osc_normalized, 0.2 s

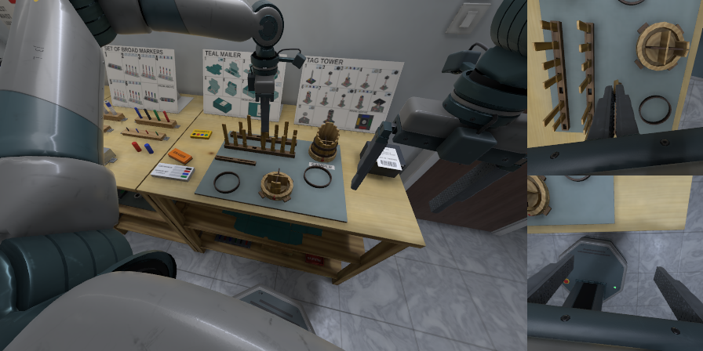R 399 -130 244, 0 0 -100, 0 -100 0, 128. L 589 211 186, 1 0 -100, -93 -36 -1, 4. Base. Camera 127 30 521, 60 24 -76, 37 -93 0

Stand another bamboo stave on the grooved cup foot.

[0.001, -0.002, 0.000, 0.000, 0.000, 0.000, -1.00, -0.243, -0.263, 0.003, 0.011, -0.006, 0.231, 0.99, 0.000, 0.000, 0.000]
